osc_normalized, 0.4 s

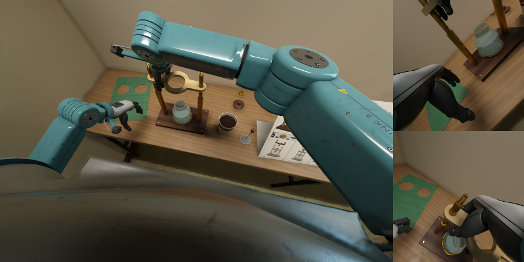R 458 215 984, -18 21 -96, 98 -2 -19, 1, tips 14 31 127, 21 57 125, 6 37 107. L 362 340 852, 0 0 -100, -99 11 0, 77, tips 15 -1 125, 21 -92 125, 4 -92 126. Base. Camera 126 13 1350, 43 9 -90, 20 -98 0

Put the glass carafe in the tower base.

[0.000, 0.001, -0.047, -0.001, 0.044, 0.002, 1.00, 0.000, 0.000, 0.000, 0.000, 0.000, 0.000, 0.000, 0.000, 0.000, 0.000, 0.000, 0.000, 0.000, 0.000, 0.000, -0.59, 0.000, 0.000, 0.000, 0.000, 0.000, 0.000, 0.000, 0.000, 0.000, 0.000, 0.000, 0.000]
